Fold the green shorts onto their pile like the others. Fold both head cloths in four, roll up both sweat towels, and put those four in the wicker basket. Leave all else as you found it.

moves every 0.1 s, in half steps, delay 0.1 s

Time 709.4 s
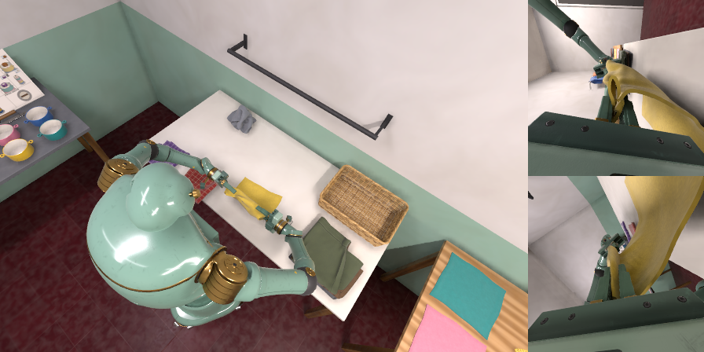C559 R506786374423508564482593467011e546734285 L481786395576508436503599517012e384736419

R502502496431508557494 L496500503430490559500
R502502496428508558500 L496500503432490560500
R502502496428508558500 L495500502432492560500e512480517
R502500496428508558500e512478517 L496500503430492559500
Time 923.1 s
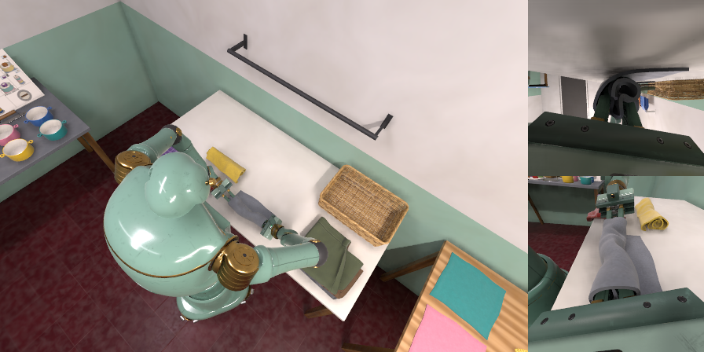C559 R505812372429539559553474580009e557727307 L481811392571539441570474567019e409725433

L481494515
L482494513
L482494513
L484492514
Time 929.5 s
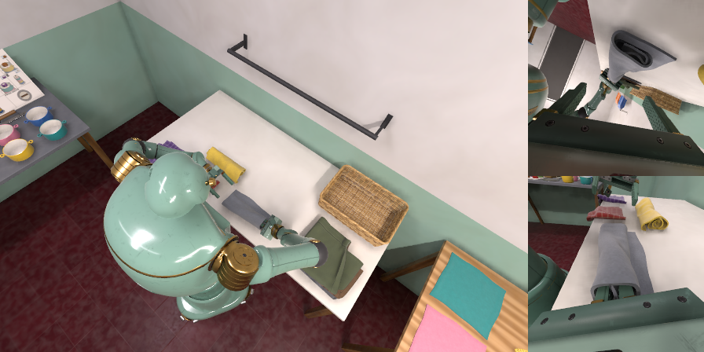C559 R505812372430539559553474580009e557727307 L469795401572536440558517579100e370736420

L521524481510504494500
L521526481511504492503
L519528480509504491500
L520528483508504493500
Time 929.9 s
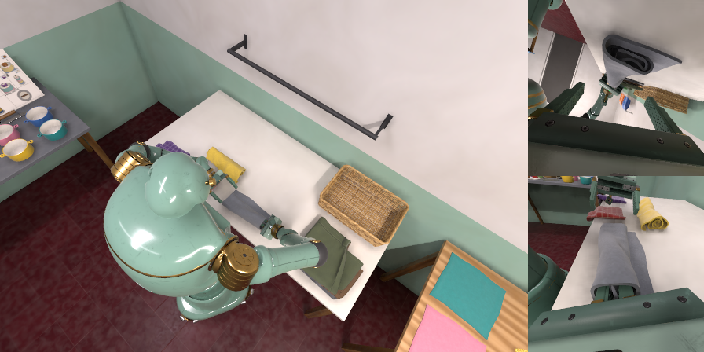C559 R505812372430539559553474580009e557727307 L474801397572535440562507578107e375741418

L519530485507504495500
L516530486506502496500
L513530487505502498500
L513528488504502497500
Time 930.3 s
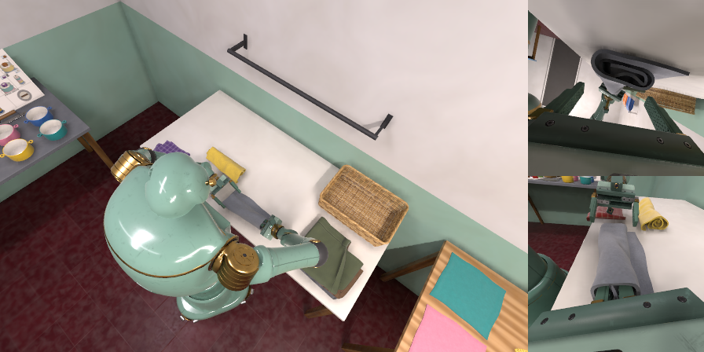C559 R505812372430539559553474580009e557727307 L478808394571536440564502577107e380746415

L511520492
L505512494
L502506496502500501500
hold
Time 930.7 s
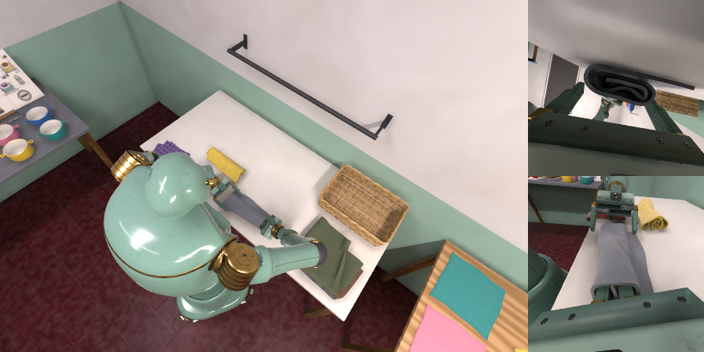C559 R505812372430539559553474580009e557727307 L479811392571536440564500577107e383748413

hold
L500504500
L501508498
L501514498502500501500
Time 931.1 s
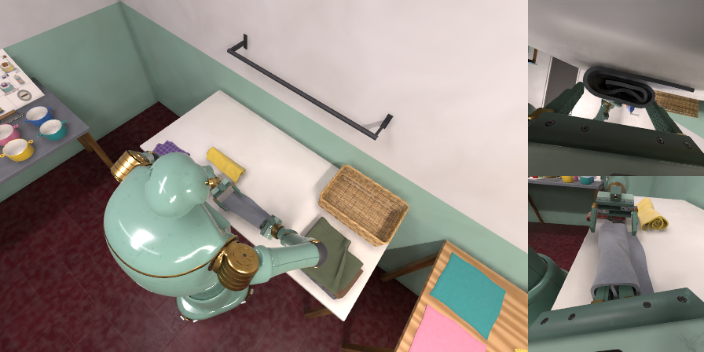C559 R505812372430539559553474580009e557727307 L479812392571536440564500577107e383749413

L503518499
L504514497
L501512498
L501506498502500501500
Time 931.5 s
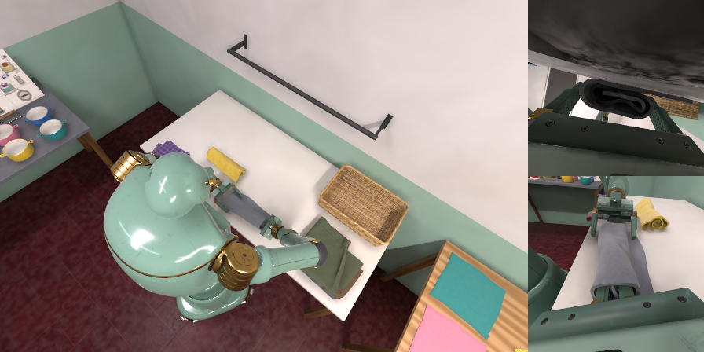C559 R505812372430539559553474580009e557727307 L480816392571537440564500577107e385750411

hold
hold
L498500499500500500489
hold
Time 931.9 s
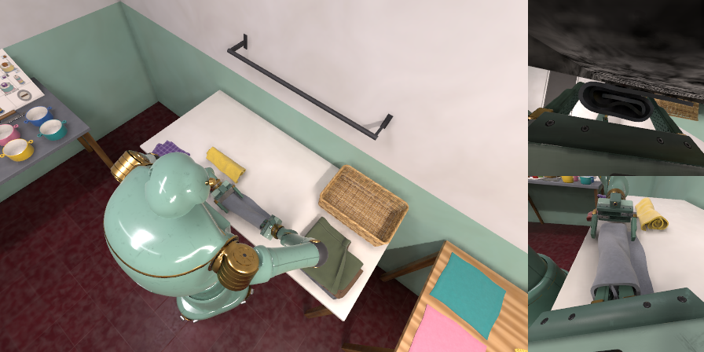C559 R505812372430539559553474580009e557727307 L480816392571537440564500576103e385750411

hold
hold
L500500500500500500491
hold
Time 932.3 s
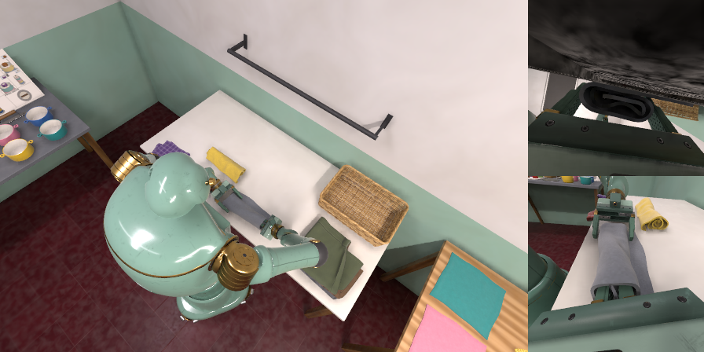C559 R505812372430539559553474580009e557727307 L480816392571537440564500577087e385750411

L500498500
L500498500500500500490
hold
hold
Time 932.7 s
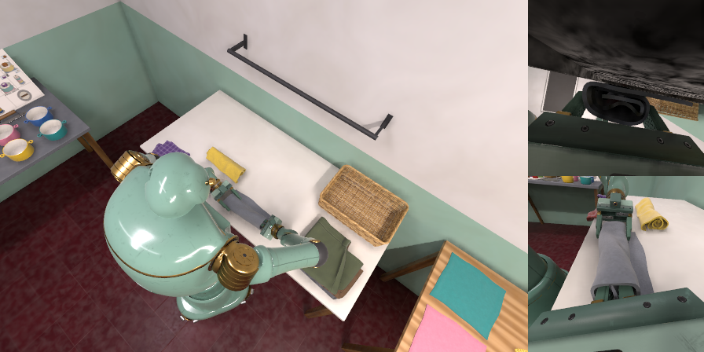C559 R505812372430539559553474580009e557727307 L480816392571537440564500577077e385750411

hold
L500498500500500500490
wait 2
L500500500
L500500500500500500490
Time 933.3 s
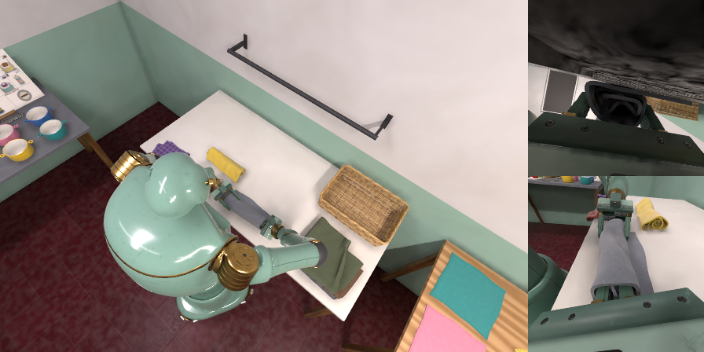C559 R505812372430539559553474580009e557727307 L480816392571537440564500577067e385750411

L500498500500500500490
L500498500500500500492
hold
L500500500500500500492
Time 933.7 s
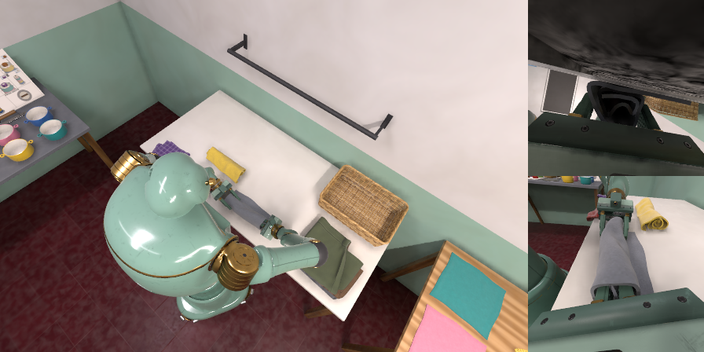C559 R505812372430539559553474580009e557727307 L480816392571537440564500577050e385750412

hold
hold
L500498500500500500490
hold
L500500500
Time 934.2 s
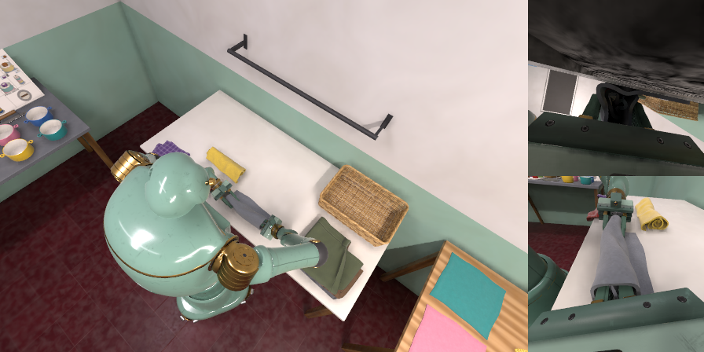C559 R505812372430539559553474580009e557727307 L480815392571537440564500577040e385750412

L500500500500500500490
hold
L500498500500500500490
L502500501500500500490
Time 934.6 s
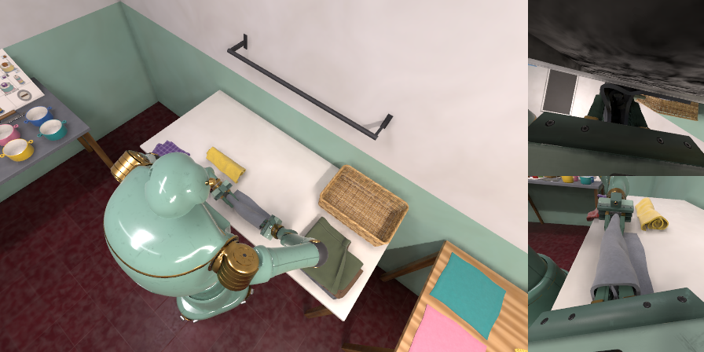C559 R505812372430539559553474580009e557727307 L480815392571537440564500576023e385750412

hold
L500500500
L500498500500500500490
L500500500
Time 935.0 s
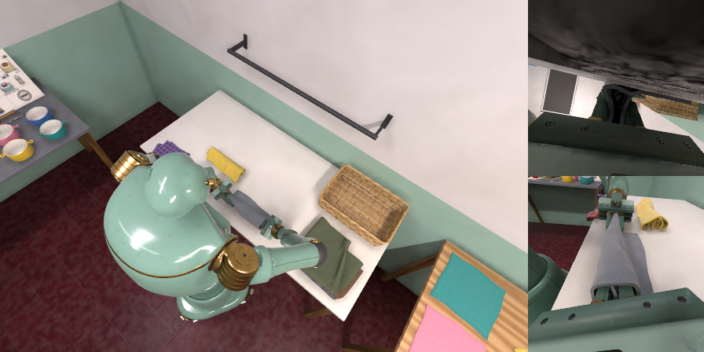C559 R505812372430539559553474580009e557727307 L480815392571537440564500576023e385750412

hold
hold
L500500500500500500493
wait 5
R500500500497500501510
R500500500497500501508
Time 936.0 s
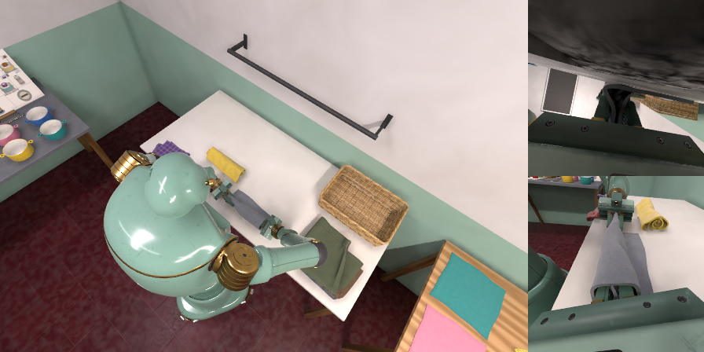C559 R505812372429539559553474581018e557727307 L480815392571537440564500576018e386750412

R500500500500500500500
hold
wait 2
R501498498
R502498496
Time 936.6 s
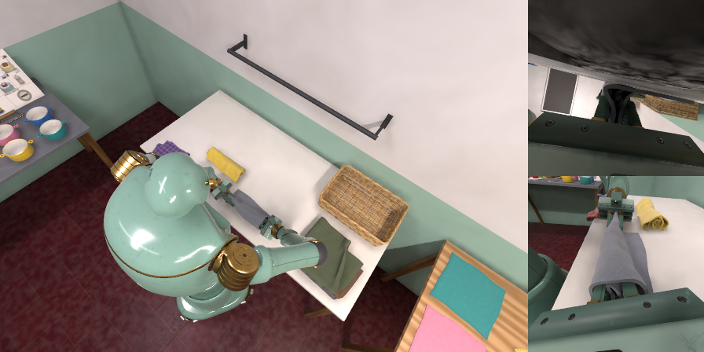C559 R506812372429539559553474581018e557727307 L480815392571537440564500576018e386750412

R504498496
R508498493
R512498490
R516496486
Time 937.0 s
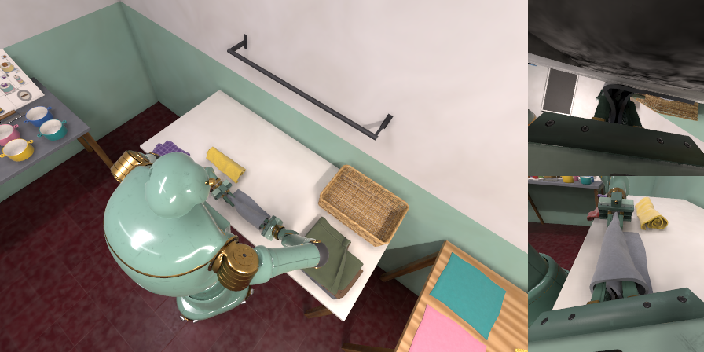C559 R507812370429539559553474581018e558726306 L480815392571537440564500576018e386750412

R519496485
R517494484
R517494484
R516492486
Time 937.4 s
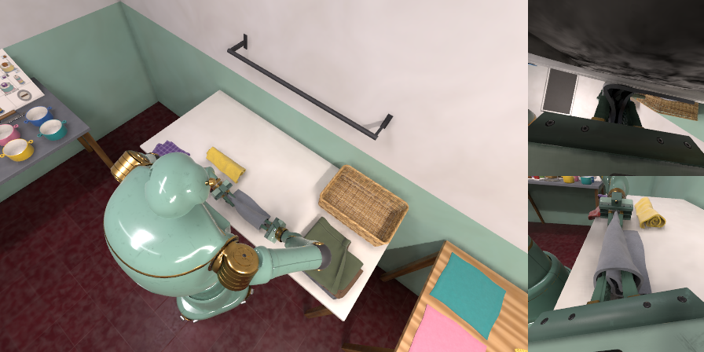C559 R511811367430539559553474581017e559724303 L480815392571537440564500576018e386750412

R518492487
R519492485502500501500
R519490485503498499500
R517488484503498499500
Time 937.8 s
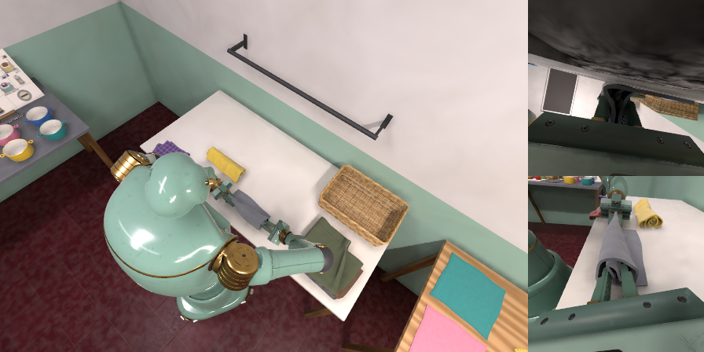C559 R515809364429539559553473581017e561722301 L480815392571537440564500576018e386750412

R516488486
R516488486503500499500
R513486488
R512486490502498501500
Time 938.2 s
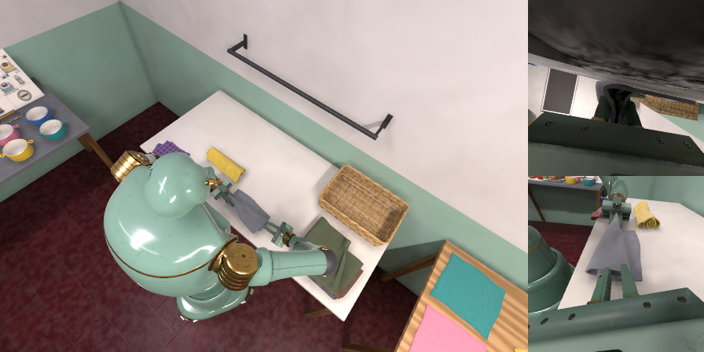C559 R519806361430538560553472580017e563719298 L480815392571537440564500576018e386750412

R509484491504498500503
R507480490505498498500
R506476492506496496500
R504476496506496496500
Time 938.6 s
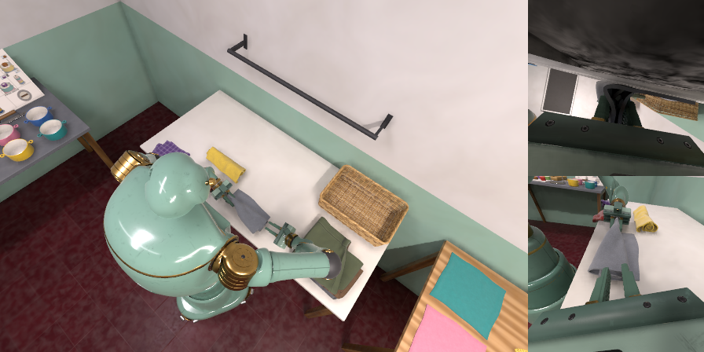C559 R521802359429537560551468580020e564716295 L480815392571537440564500576018e386750412

R502476496508498497504
R501478498506498496500
R497480501506496496500
R496482503507496495500
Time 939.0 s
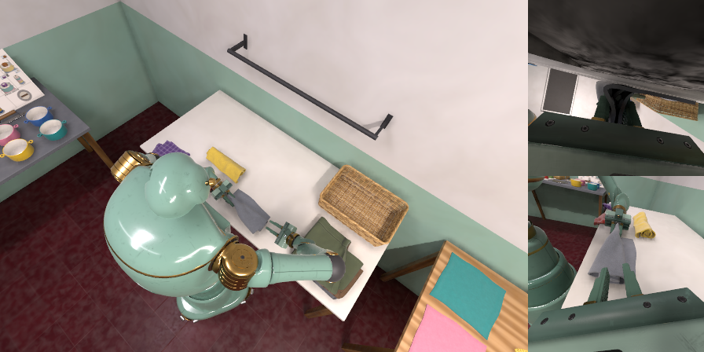C559 R521798358429536560549463579024e565713293 L480815392571537440564500576018e386750412

R494484504506496496503
R494486504504498496500
R494490504504498497500
R496494503
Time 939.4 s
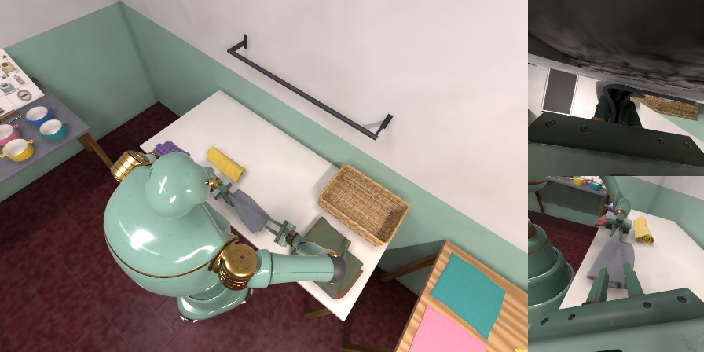C559 R520794359428536560545458579027e566711291 L480815392571537440564500576018e386750412

hold
R498498499501500498500
hold
R500500500500500500500
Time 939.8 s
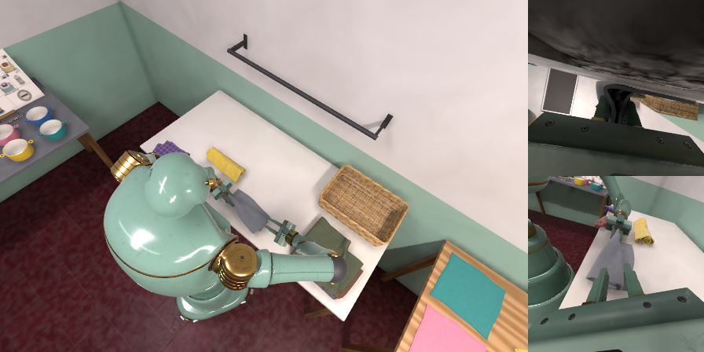C559 R519794359429536560545457579027e566711291 L480815392571537440564500576018e386750412

hold
R500500500
R500498500504498496500
R500498500512494490500
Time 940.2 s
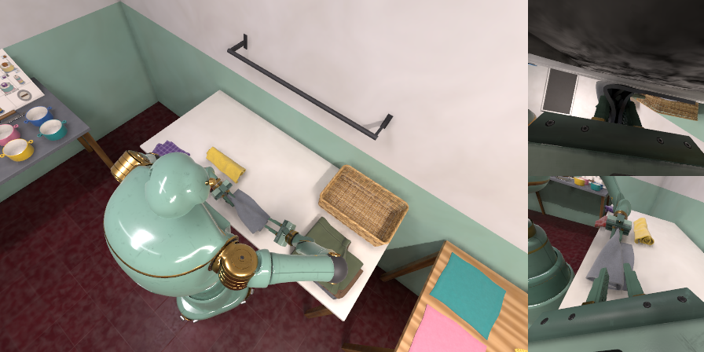C559 R519794359429536560544456578027e566711291 L480815392571537440564500576018e386750412

R500500500527486478505
R500500500543478464500
R499500497558472451505
R498500499567466442500
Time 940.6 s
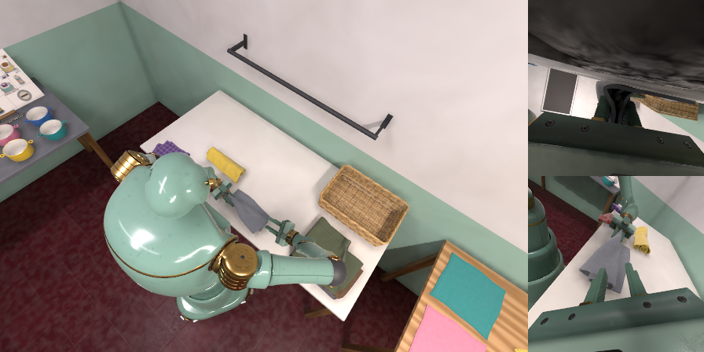C559 R519794359429536560516425564037e566713287 L480815392571537440564500576018e386750412

R500500500571464440505
R500500500574464439500
R500498500574464439505
R498498499574462439500
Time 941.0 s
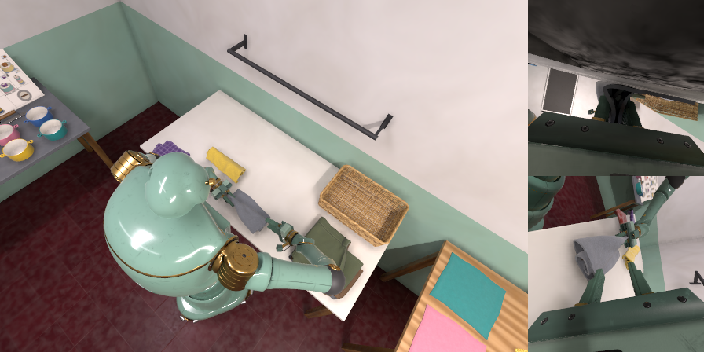C559 R519794359429536560470407519048e564716283 L480815392571537440564500576018e386750412

R499500497574462439505
R500500500574464439500
R500500500574464439505
R500500500572464438500
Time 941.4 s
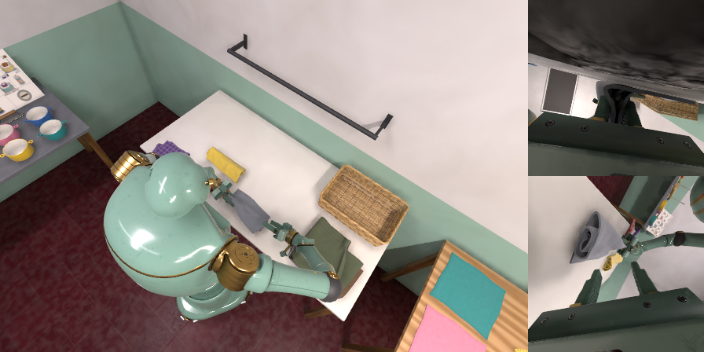C559 R519794359428535560434438458058e563720279 L480815392571537440564500576018e386750412

R500498500572464438504
R498498499574464439500
R500500500574464439505
R500500500574464439500
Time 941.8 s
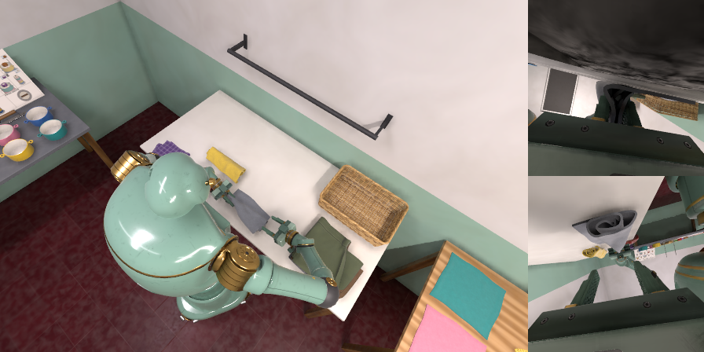C559 R519794359429536560441516421066e560724274 L480815392571537440564500576018e386750412

R500500500574464439505e493510492
R500500500574464439500
R500500500574462439505
R498500499574462439500
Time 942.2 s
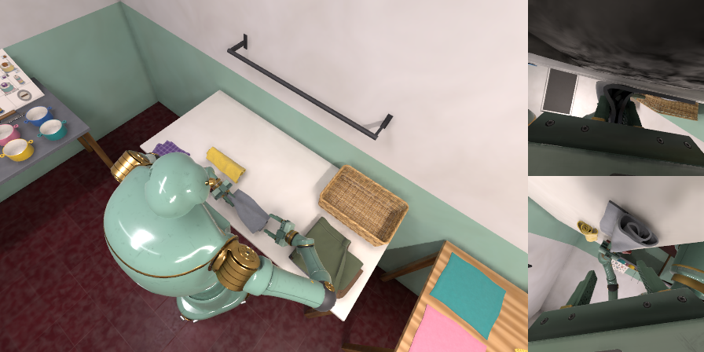C559 R519794359428536560486577437076e558727272 L480815392571537440564500576018e386750412

R498500499574464439505
R498498499574464439500
R500498500574464439504
R500500500574464439500
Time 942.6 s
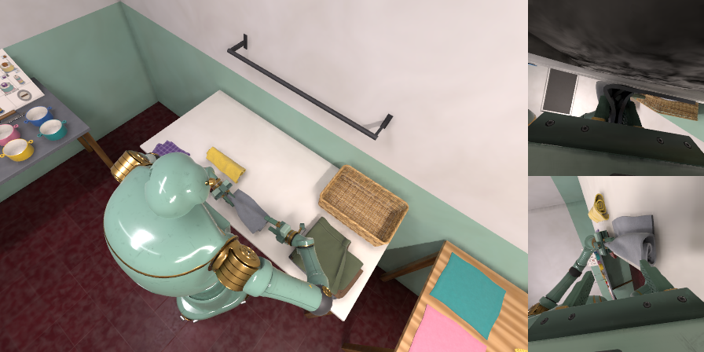C559 R519794359428536560539592492085e556730269 L480815392571537440564500576018e386750412

R500500500574464439505
R498500499574464439500
R498500499570464441504
R500500500563468447500e496506498
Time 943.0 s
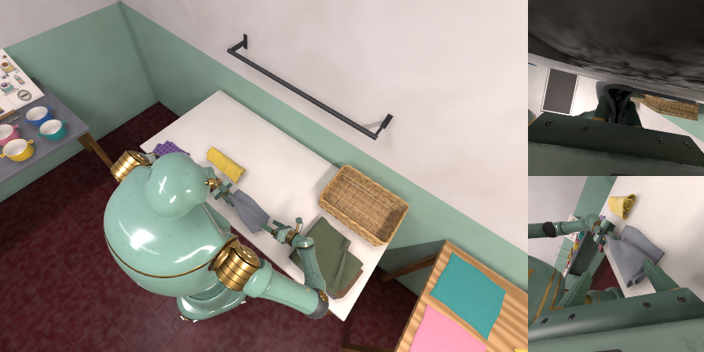C559 R519794359429536560567559544095e553732268 L480815392571537440564500576018e386750412

R502500501550476458500
R500500500531484473500
R497500501518490487500
R496502503508496493500
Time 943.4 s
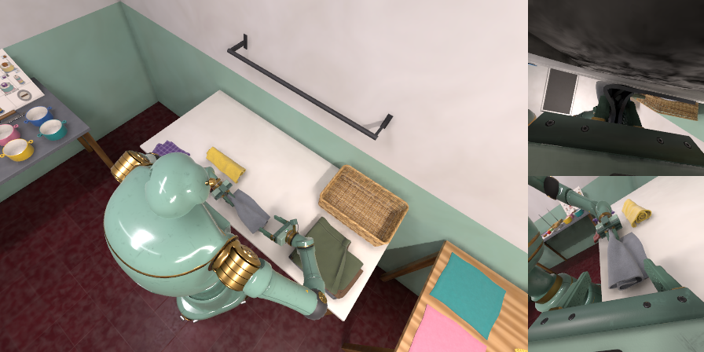C559 R519794359428536560569521569094e553733267 L480815392571537440564500576018e385750412

R492508507504498496506
R484512510504498496500
R480516512506496496508
R481520515507496495500
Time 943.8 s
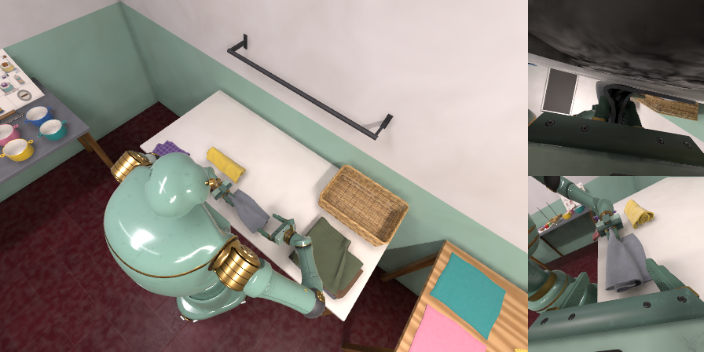C559 R516797361428535560567514572104e551736269 L480815392571537440564500576018e385750412

R480524517508496493505
R478524516509496491500
R479524514508496493500
R479526514505498494500
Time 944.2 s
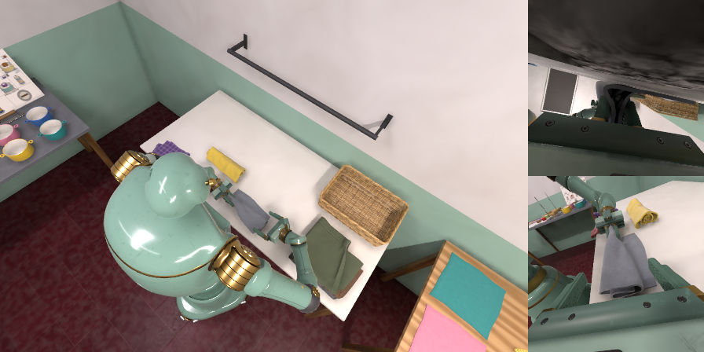C559 R512802365428535560566506575109e548741273 L480815392571537440564500576018e385750412

R481528515504498496500
R482526513504498497500
R485524512504498497500
R486524511502500496500
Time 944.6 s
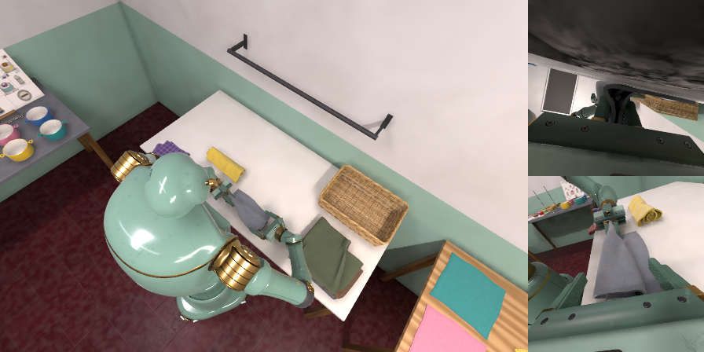C559 R508808368428535560564502577109e544745277 L480815392571537440564500576018e385750412

R488518510502500496500
R493512505
R498506504
R499502502
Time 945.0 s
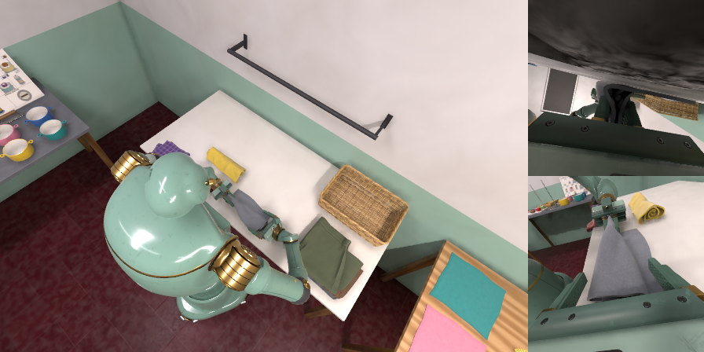C559 R506811370428536560564500577109e542747279 L480815392571537440564500576018e385750412

hold
hold
R498504499
R497510501
R496514503498500499500
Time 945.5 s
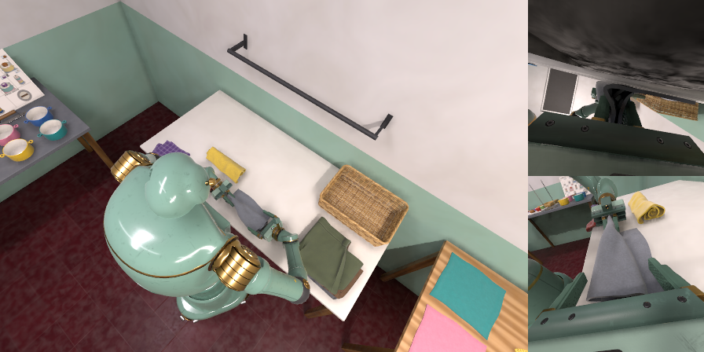C559 R506812370428536560564500577109e542748280 L480815392571537440564500576018e385750412

R496516504499500497500
R496514504499500497500
R496512503
hold
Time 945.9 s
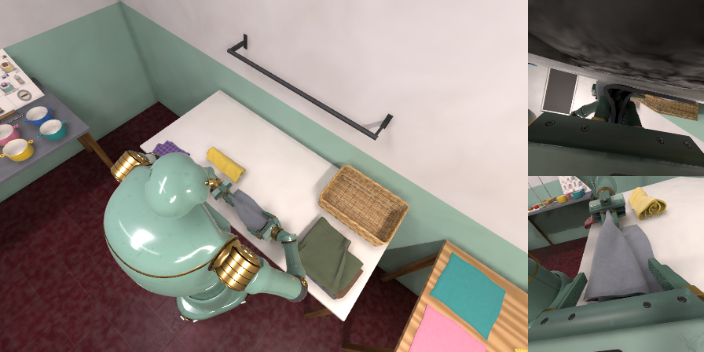C559 R505815370429537560564500577109e540749282 L480815392571537440564500576018e385750412

R500502500
R500500500500500500491
hold
hold
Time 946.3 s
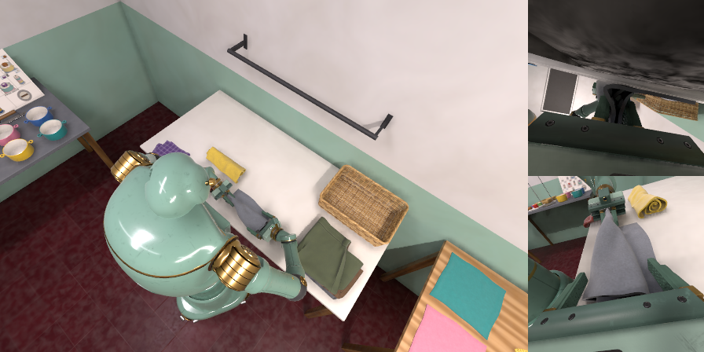C559 R505816371429537560564500577100e540750282 L480815392571537440564500576018e385750412

hold
R500500500500500500491
hold
R502500501500500500492
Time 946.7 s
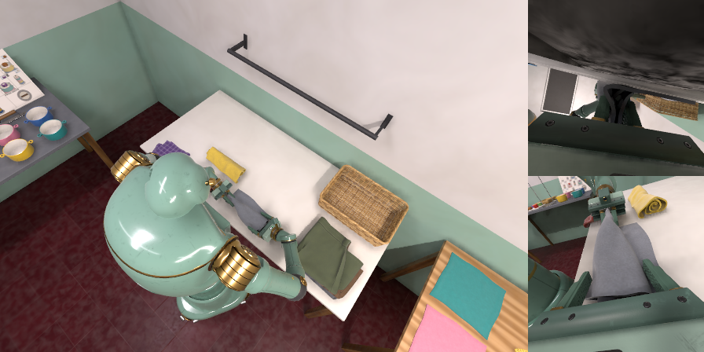C559 R505816371429537560564500577091e540750282 L480815392571537440564500576018e385750412

hold
R501500503500500500490
R501500503
R502500501500500500490
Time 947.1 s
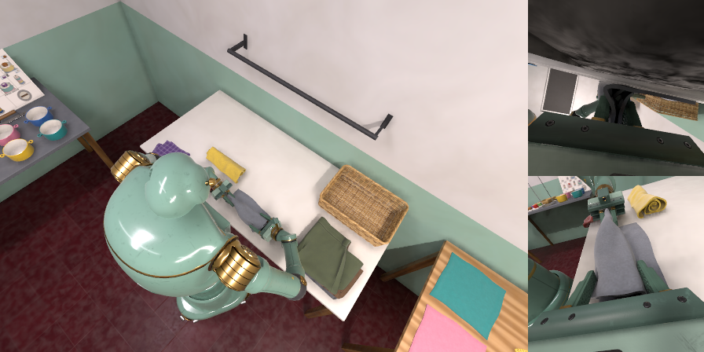C559 R505816371429537560564500577073e540750283 L480815392571537440564500576018e385750412

R502500501500500500490
R503500504500500500493
hold
R502500501500500500490
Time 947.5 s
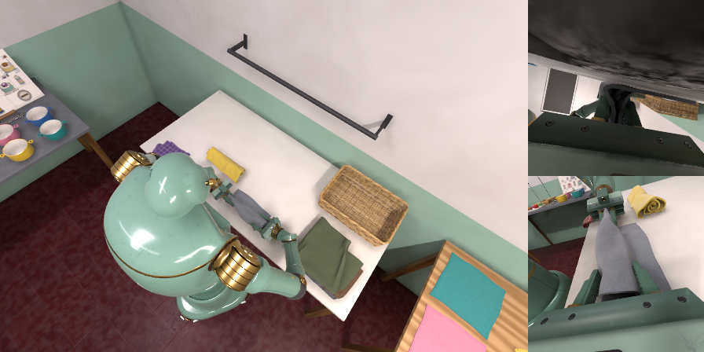C559 R506816371429537560564500577056e540750283 L480815392571537440564500576018e385750412

R502500501
hold
R502500501
R502500501501500498492
hold
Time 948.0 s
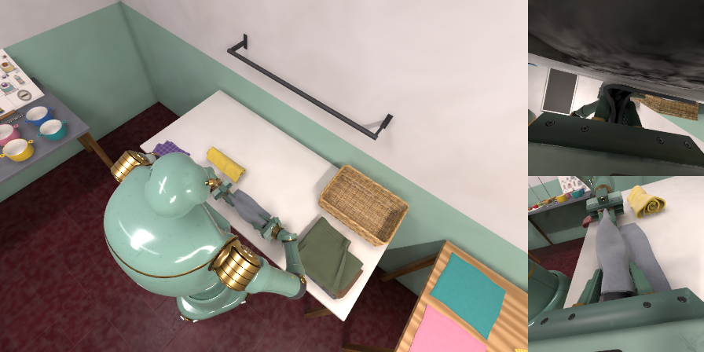C559 R506816372429537560564500577039e540750283 L480815392571537440564500576018e385750412

hold
R500500500500500500490
hold
R500500500500500500490
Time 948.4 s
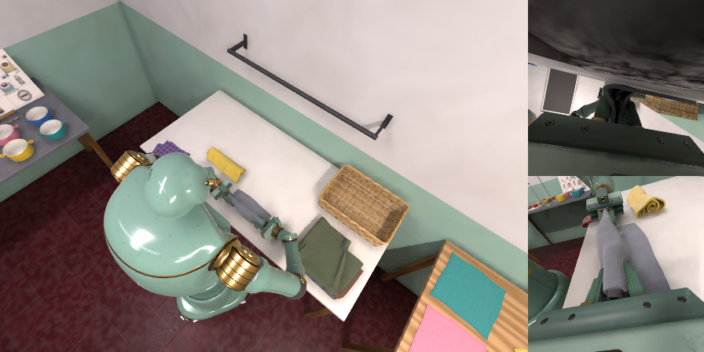C559 R506816372429537560564500577030e540750283 L480815392571537440564500576018e385750412

R500500500500500500490
R500500500498500499490
hold
R500502500500500500500
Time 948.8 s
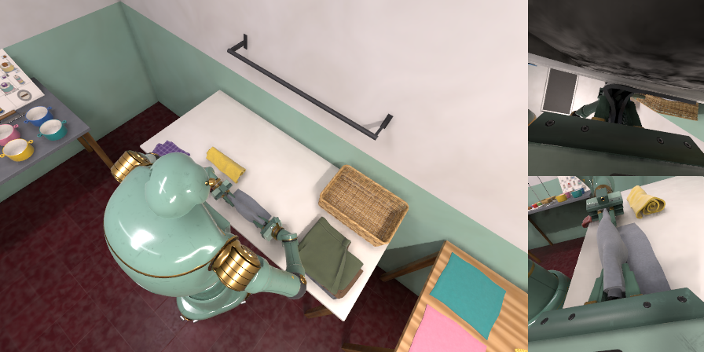C559 R506816372429538559564500577019e540749283 L480815392571537440564500576018e385750412

hold
R500500500
R500500500500500500493
hold
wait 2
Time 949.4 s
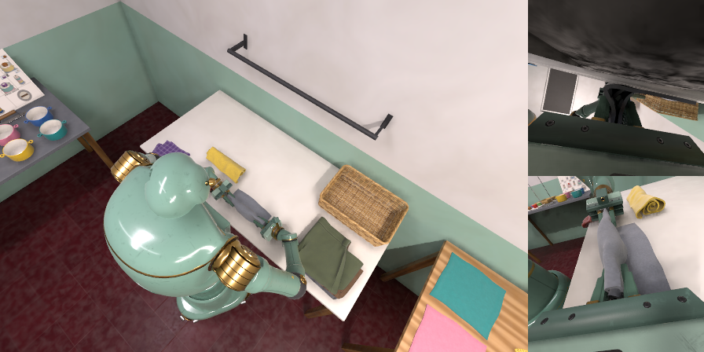C559 R506816372429537560564500577018e540750283 L480815392571537440564500576018e385750412

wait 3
R500496500497502501500 L500496500499498502500
R498490499494502504500 L500490500497498505500
R498480499490504506500 L501480498494496508500
R498472499487506509500 L501472498487492512500e490480520
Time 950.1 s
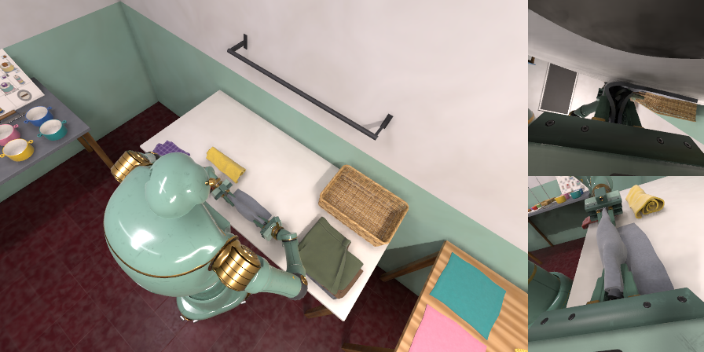C559 R506814372429538560566505575018e542748282 L481813392571538441563504578017e384749413

R497472496482508513500 L499472497483490516500
R497476496478510516500 L498478499482490518500
R499484497478512518500 L499484497479488519500
R497490496477514520500 L499488497477486520500
